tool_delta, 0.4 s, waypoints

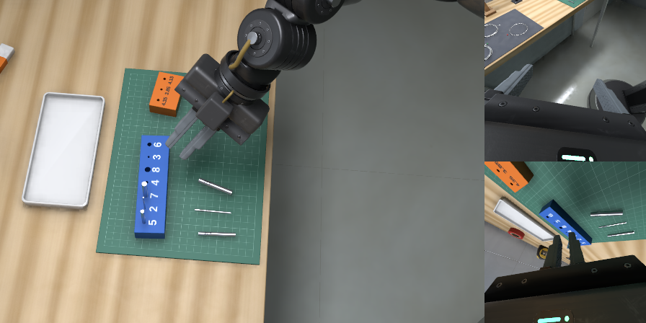R -37 945 536, -56 79 -25, 78 39 -49, 14. L 410 826 -110, -53 56 64, 83 20 51, 110. Camera 1015, 4 88 48, 100 -5 0

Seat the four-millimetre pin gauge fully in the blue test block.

R561502460516517396508 L500500500
